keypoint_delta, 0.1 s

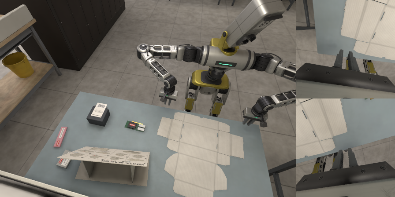R 120 875 632, 0 100 0, -95 0 31, 16. L 601 876 474, 0 100 0, -95 0 31, 16. Base. Camera 1008, -1 79 61, 100 1 0

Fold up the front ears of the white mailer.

R500500500500500500500500500 L500500500 B500500500
